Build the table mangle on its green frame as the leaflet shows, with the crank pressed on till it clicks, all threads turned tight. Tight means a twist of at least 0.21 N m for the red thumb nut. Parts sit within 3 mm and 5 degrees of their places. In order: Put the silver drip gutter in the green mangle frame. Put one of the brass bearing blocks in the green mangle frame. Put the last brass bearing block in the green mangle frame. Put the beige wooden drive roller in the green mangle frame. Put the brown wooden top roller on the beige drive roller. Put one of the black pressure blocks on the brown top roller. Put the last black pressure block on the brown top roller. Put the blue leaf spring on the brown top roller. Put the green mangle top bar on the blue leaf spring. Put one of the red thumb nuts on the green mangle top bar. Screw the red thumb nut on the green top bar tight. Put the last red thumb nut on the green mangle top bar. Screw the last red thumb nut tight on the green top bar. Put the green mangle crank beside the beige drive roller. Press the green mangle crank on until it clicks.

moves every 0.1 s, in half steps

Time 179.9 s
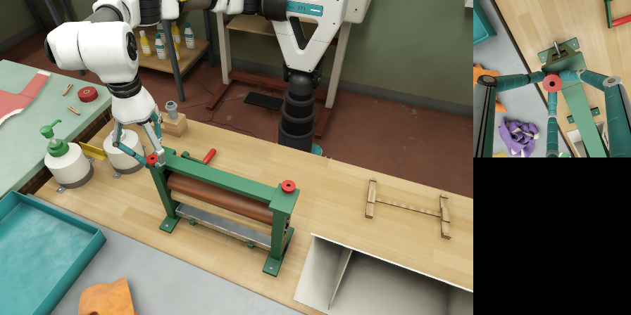C549 R443642374500600500599500511023t500482699i516509699m485510699e435586462

R503498501500656500500
R503498503498656501500
R503496503500658500500
R503496501500650500500
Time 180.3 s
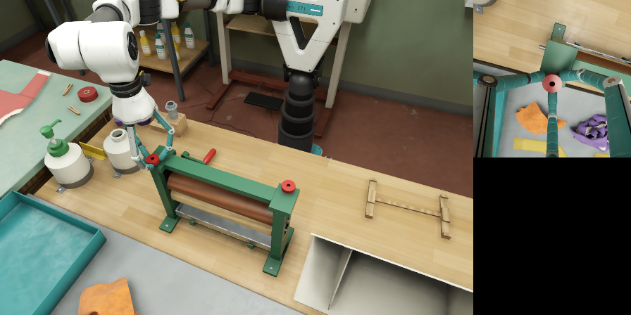C549 R443642374500600500571500430023t500482699i516509699m485510699e435586462

R503496501500608500500i480490492m518485492
R503496501500560500500
hold
hold
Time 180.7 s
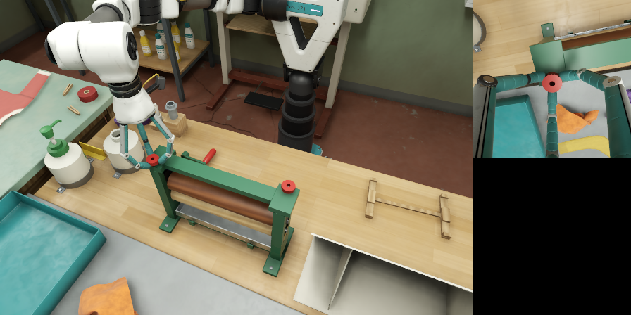C549 R443642374500600500541500409023t500482699i516509699m485509699e435586462

hold
hold
R503496503501450502500t500508498i490495497m509493497
R503496503501400502500t500499500i500500501m500500501
R503496503501360502500i501500500m500501500
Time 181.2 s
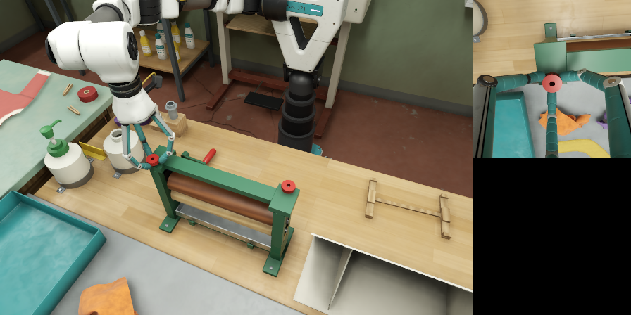C549 R443642374500600500560500420025t500481699i516511699m483509700e435586462

R503496501500348500500t500498500i502500500m500501500
R503496501500344500500t500498500i502500499m499501499
R504496500500344500500t500498500i502500499m499501499
R504498500501342502500t500496500i504502500m496502499
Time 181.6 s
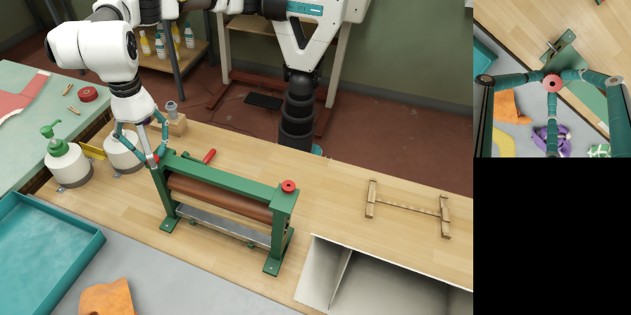C549 R443641374500600500600500495030t500478699i519511699m481511699e435587462

R504498500501342502500m497502500
R503498501501342502500t500497500
R503498501500344500500e501500497
R503498503500344500500m499500500
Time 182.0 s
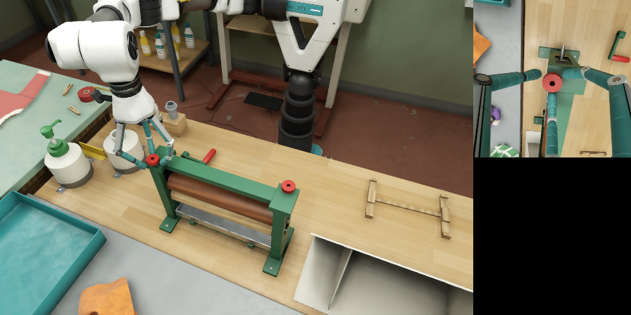C549 R443641374500600500566500575037t500475699i522513699m479513699e435587461

R503496503500344500500
R503496501501342502500
R503496501501342502500
R503498501501342502500
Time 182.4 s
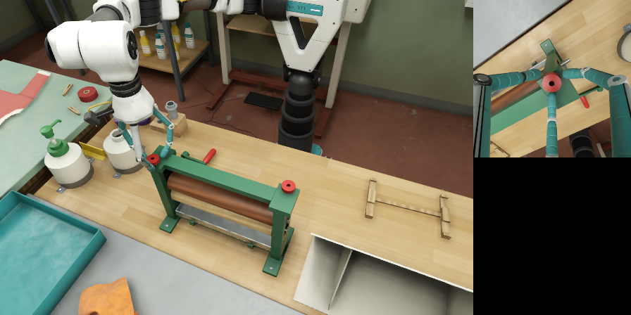C549 R442641374499600500483500599038t500474699i522513699m478512699e435587461

R504498500500342500500
R505498502502342499500
R503498501502344499500
R503498501500344500500
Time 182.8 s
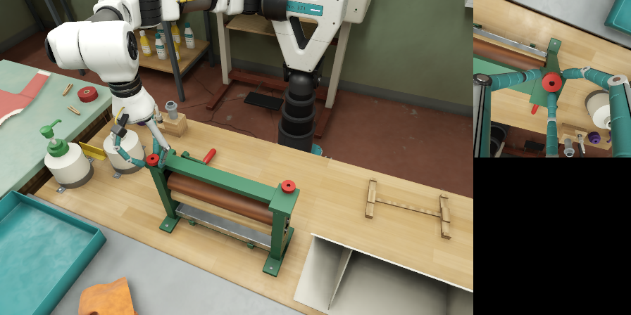C549 R443641374500600500412500548038t500474699i522513699m478512699e435588461

R503498501500344500500
R503498503500342500500
R503496503501342502500t500502500i498499500m502499500
R504498500501342502500t500504500i496498500m504498500
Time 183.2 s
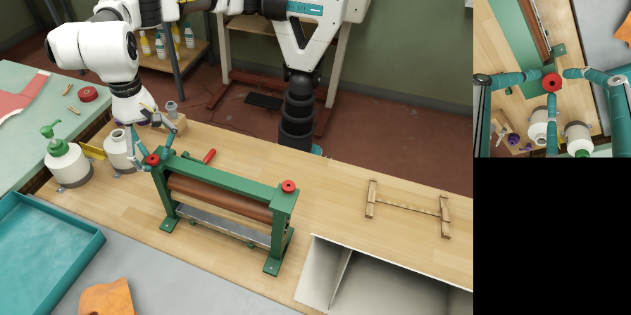C549 R443641374500600500408500462037t500475699i521513699m478512699e435589461

R503498501500360500500
R504498500500442500500t500504500i496498500m504498500
R503498501500538500500t500504500i496498500m504498500
R503498501500612500500t500504500
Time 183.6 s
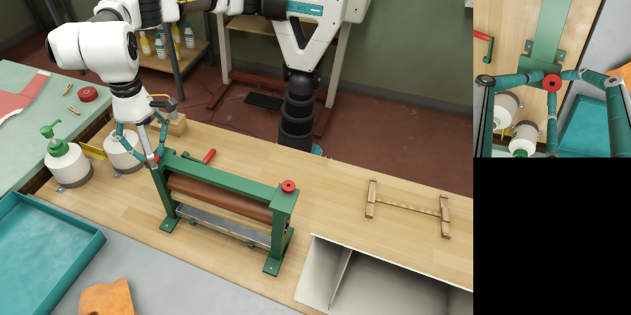C549 R443642374500600500433500425027t500480699i517510700m483510699e434589461

R503498501500644500500t500502499i496497499m504498499
R503498501500654500500t500508497i487493495m511493496e503494501
R503498501500656500500t500514495i480490492m518488493
R504496500498658501500t500515495i479490492m518488492
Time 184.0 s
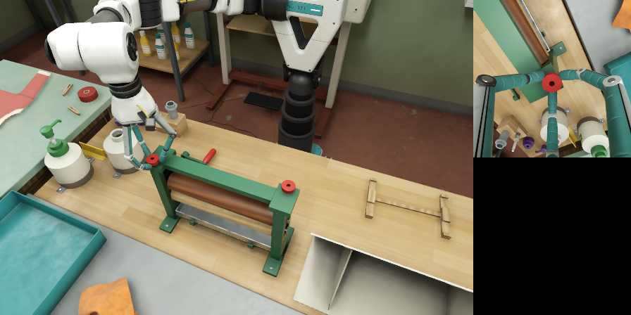C549 R443642374500600500400500500024t500481699i516508699m485509699e435588461

R505496502498658501500
R503496503498658501500
R503496501500658500500m518488492
R503496501500658500500
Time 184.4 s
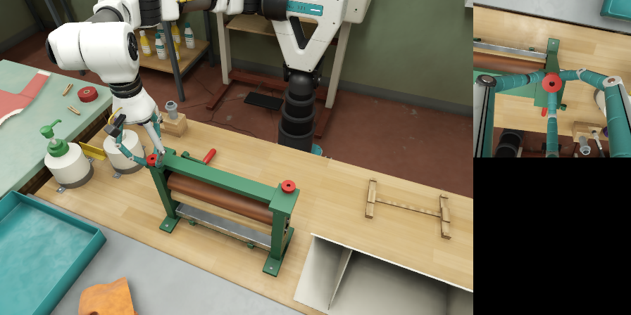C549 R443642374500600500437500578023t500481698i516509699m485509699e435588461

R503496501500658500500
R503496501498658501500
R503496501498658501500
R503496501498656501500
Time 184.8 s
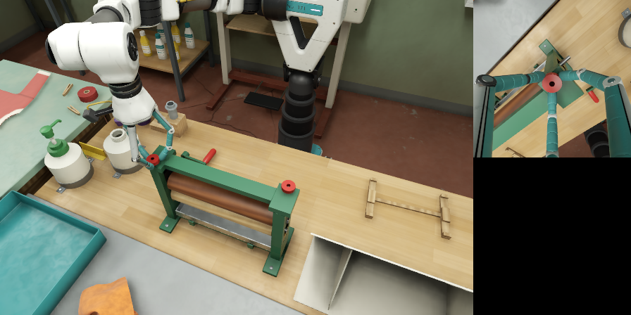C549 R443642374500600500522500598023t500482698i516509699m484509699e435587461

R503496501500656500500
R503496501500658500500i480491492m518487492
R503496501500658500500
R503496501500658500500
